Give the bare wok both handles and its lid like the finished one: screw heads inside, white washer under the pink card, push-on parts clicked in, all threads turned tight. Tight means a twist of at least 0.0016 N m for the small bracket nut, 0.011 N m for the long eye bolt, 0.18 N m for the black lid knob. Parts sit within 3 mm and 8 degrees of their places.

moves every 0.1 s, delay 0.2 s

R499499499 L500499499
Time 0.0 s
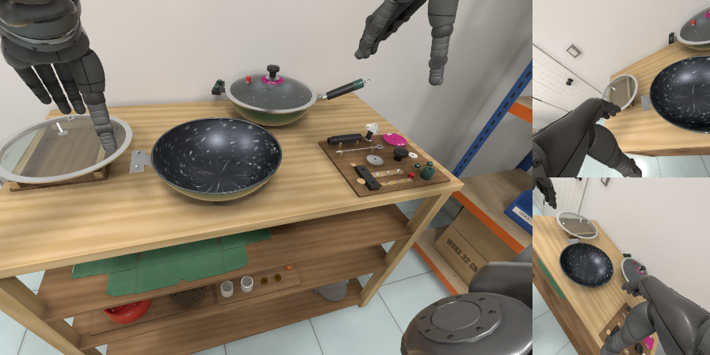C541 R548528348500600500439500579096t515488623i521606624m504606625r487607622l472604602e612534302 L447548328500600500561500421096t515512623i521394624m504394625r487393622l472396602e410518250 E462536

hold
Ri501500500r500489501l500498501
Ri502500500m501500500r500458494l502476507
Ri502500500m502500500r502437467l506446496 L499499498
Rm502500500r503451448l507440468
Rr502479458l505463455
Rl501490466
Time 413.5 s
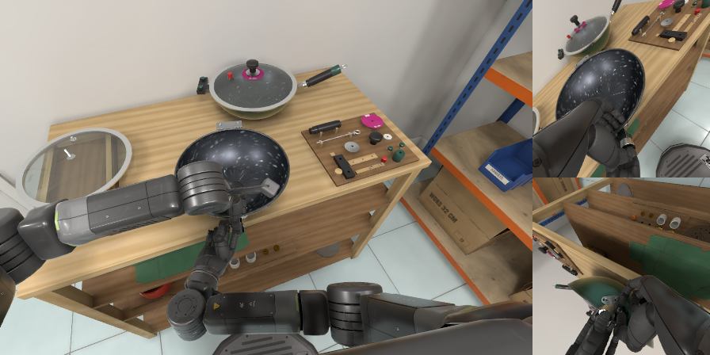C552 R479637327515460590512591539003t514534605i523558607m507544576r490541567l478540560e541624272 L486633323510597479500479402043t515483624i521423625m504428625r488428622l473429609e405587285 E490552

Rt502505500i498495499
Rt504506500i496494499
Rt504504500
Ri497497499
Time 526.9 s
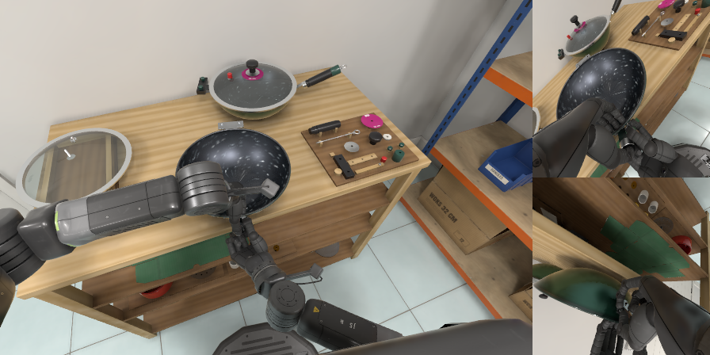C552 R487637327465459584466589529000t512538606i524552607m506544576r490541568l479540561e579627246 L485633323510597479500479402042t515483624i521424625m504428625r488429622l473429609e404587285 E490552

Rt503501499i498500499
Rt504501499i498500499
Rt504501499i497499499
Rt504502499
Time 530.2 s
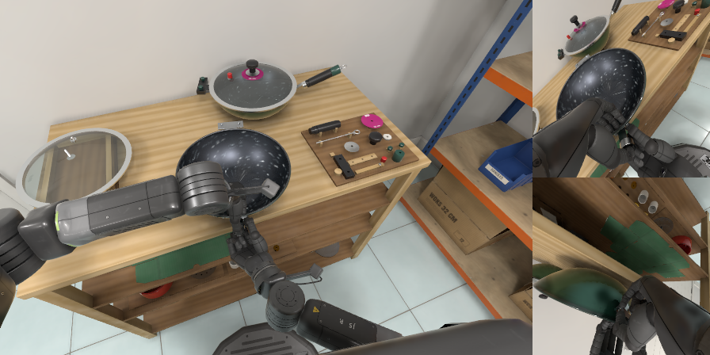C552 R487637327465459584466589529000t517536606i519556608m507544569r490541562l479540556e579627246 L486633323510597479500479402042t515483624i521424625m504428625r488429622l473429609e405587285 E490552

hold
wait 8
Ri500500499m500500501r500500501l500500501
Rt500498500i500504500m500500502r500500502l500500502
Rt499497500i501505500m500500503r500500503
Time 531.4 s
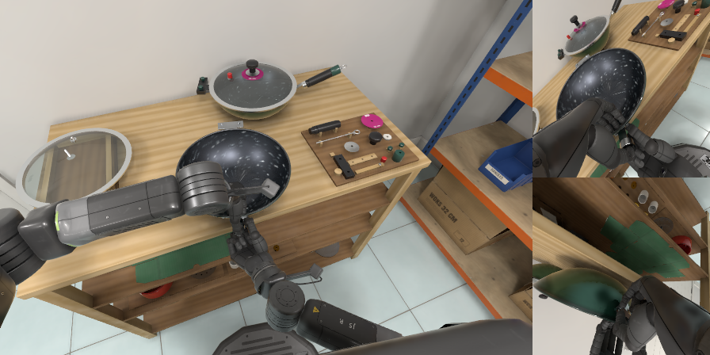C552 R487637327465459584466589529000t517536606i519556608m507544569r490541561l479540555e579627246 L486633323510597479500479402042t515483624i521424625m504428625r488429622l473429609e405587285 E490552

Rt496498500i504503500m500500503r500500503l500500502
Rt493500500i507499500m500500503l500500502
Rt492502500i508497500r500500502
Rt494502500i504496500m500501502l501500502
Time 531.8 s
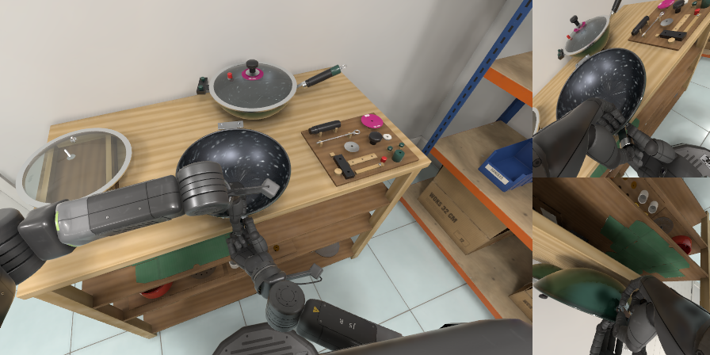C552 R487637327465459584466589530004t515533606i521560607m507544572r490541564l478540557e579627246 L486633323510597479500479402042t515483624i521424625m504428625r488429622l473429609e405587285 E490552

Rt498504500i501496500r500500502
Rt501505499i497495499
Rt502506499i496494499m500500501
Rt503504499i497496499
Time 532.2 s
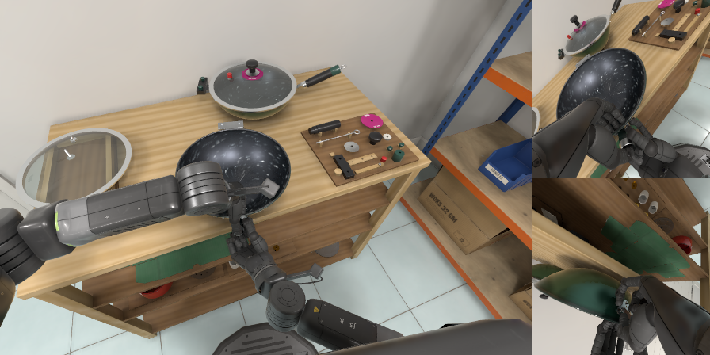C552 R487637327465459584466589530000t510536606i527555608m507545574r491541566l479540560e579627246 L485633323510597479500479402042t514483624i521424625m504428625r488429622l473429609e404587285 E490552

hold
Rt502502499i498500499r500500501l500500501
Rt503501499m500500501
Rt503501499i497500499
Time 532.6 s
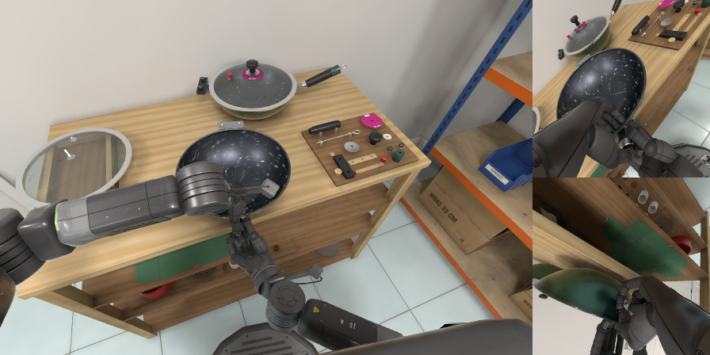C552 R487637327465459584466589529000t512538606i524552607m507545575r491541567l479540560e579627246 L485633323510597479500479402042t515483624i521424625m504428625r488428622l473429609e404587285 E490552

Rt504501499
Ri498499499
Rt503502499i498499499
Rt503502499
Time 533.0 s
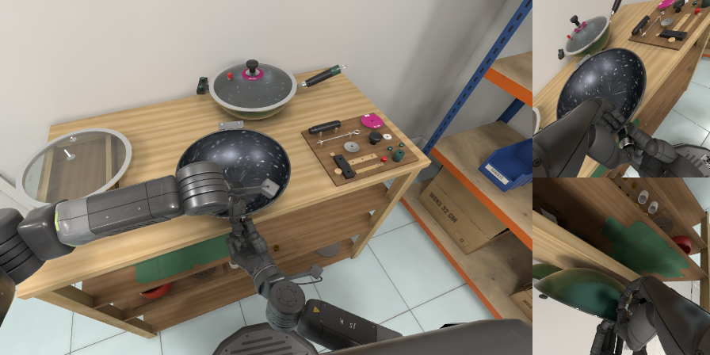C552 R487637327465459584466589529000t516537606i520554607m507545576r491541568l479540561e579627246 L485633323510597479500479402042t515483624i521424625m504428625r488429622l473429609e404587285 E490552

Rt501498500i499502500
Rt501497500i500505500
Rt500496500
Rt497498500i502503500
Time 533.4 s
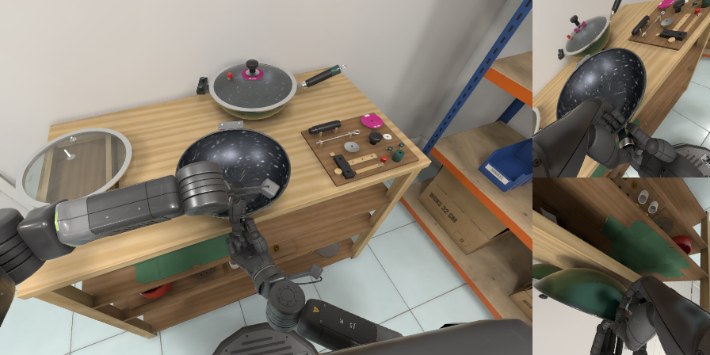C552 R487637327465459584466589529000t518536605i519556607m507545576r491541568l479540561e579627246 L485633323510597479500479402042t515483624i521424625m504428625r488429622l473429609e404587285 E490552

Rt493499500i505500500
Rt491501500i508498500
Rt492502500i507497500
Rt496503500i503496500
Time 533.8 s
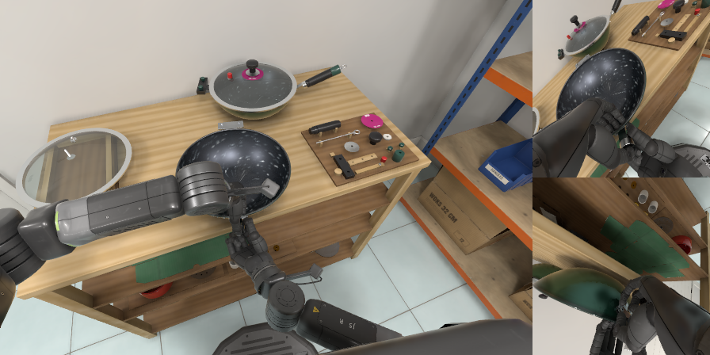C552 R487637327465459584466589529004t514534605i523559607m507545576r491541568l479540561e579627246 L486633323510597479500479402042t515483624i521424625m504428625r488429622l473429609e405587285 E490552

Rt500505500i499495500
Rt502506499i496494499
Rt503505500
Rt502503499
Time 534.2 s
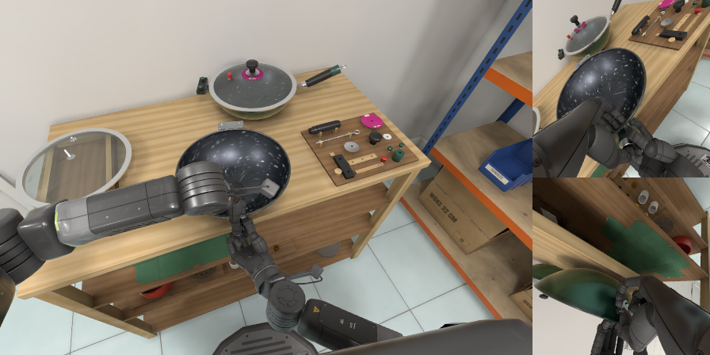C552 R487637327465459584466589530000t510537606i526554608m507545576r491541568l479540561e579627246 L485633323510597479500479402042t514483624i521424625m504428625r488428622l473429609e404587285 E490552

Rt502502499i498499499
Rt502501499
Rt503501499i497500499
Rt503501499
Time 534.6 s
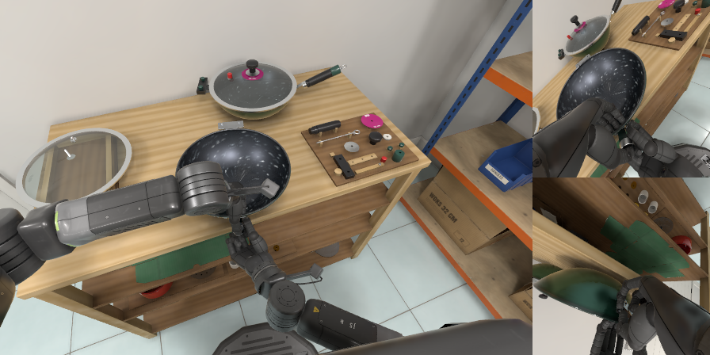C552 R487637327465459584466589529000t513538606i523552607m507545576r491541568l479540561e579627246 L485633323510597479500479402042t514483624i521424625m504428625r488428622l473429609e404587285 E490552

Rt504501499i497500499
Rt504502499
hold
hold
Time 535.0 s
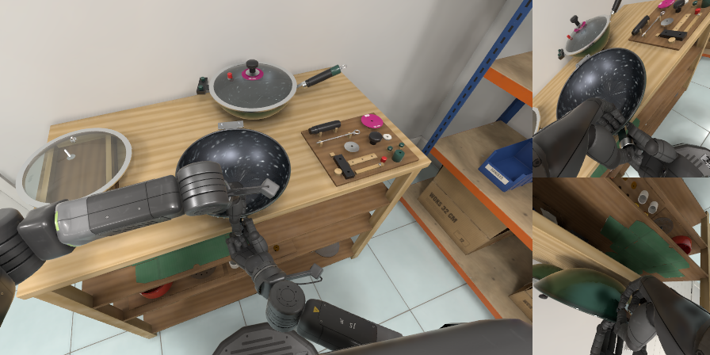C552 R487637327465459584466589529000t516537606i520555607m507545576r491541568l479540561e579627246 L485633323510597479500479402042t514483624i521424625m504428625r488429622l473429609e404587285 E490552

Rt501499500i500501500
Rt500497500i499504500
Rt500496500i499505500
hold
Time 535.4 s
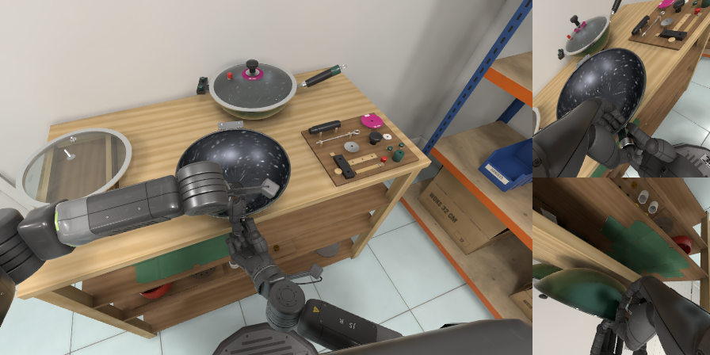C552 R487637327465459584466589529000t518537606i519556608m507545576r491541568l479540561e579627246 L485633323510597479500479402042t515483624i521424625m504428625r488429622l473429609e404587285 E490552

hold
Rt499499500
Ri501501500
Rt500500501i500501500
Rt500499501m500499499r500500499
Ri499501500r500499498l500499499
Rm500499499
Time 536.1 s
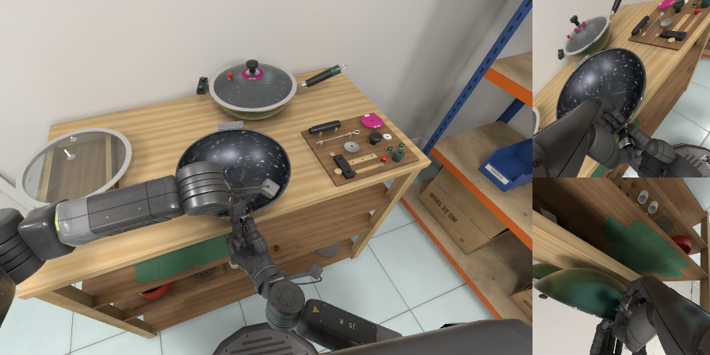C552 R487637327465459584466589529005t518533606i518561608m507544576r491541568l479540561e579627246 L486633323510597479500479402042t515483624i521424625m504428625r488429622l473429609e405587285 E490552

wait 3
Rt500505500i501495500
hold
Ri501495500
Rt500497500i500495500
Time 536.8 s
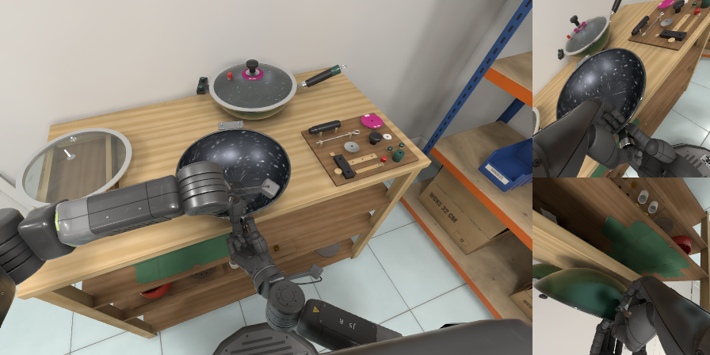C552 R487637327465459584466589529004t518533606i518561608m507544575r491540566l479539560e579627246 L486633323510597479500479402042t515483624i521424625m504428625r488429622l473429609e404587285 E490552

Ri500499500
Rt500500499i500499499m500500498r499500499l500500499
Rm500500497r500500497l500500497
Rt500503499i500498499m500500497r500500497
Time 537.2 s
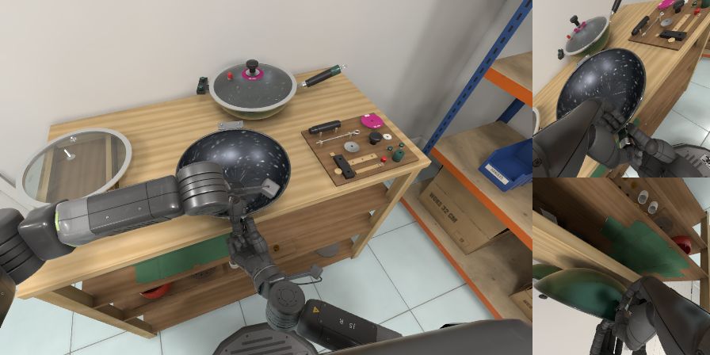C552 R487638327465459584466589529001t518534607i519556608m507543575r491540566l479539560e579627246 L486633323510597479500479402042t515483624i521424625m504428625r488429622l473429609e404587285 E490552

Rm500500497r500500497l501500498
Rm500500497r500501498l500501498
Ri500498499
Rm500500498r500501499
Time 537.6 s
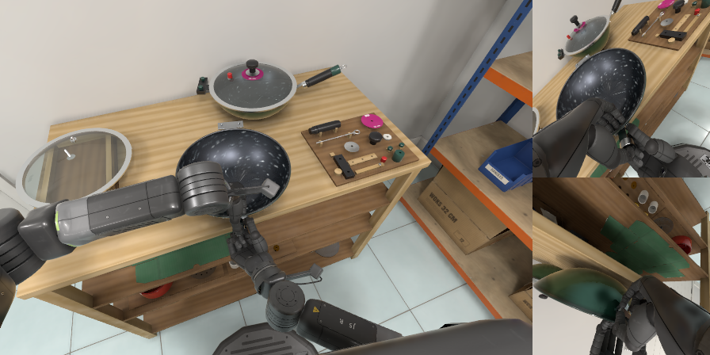C552 R487637327465459584466589529000t518535606i519556608m507544571r490540563l479539557e579627246 L486633323510597479500479402042t515483624i521424625m504428625r488429622l473429609e405587285 E490552

hold
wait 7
Ri500500499m500500501r500500501l500500501
Rt500498500i500504500m500500503r500500502l500500502
Rt499497500i501505500r500500503
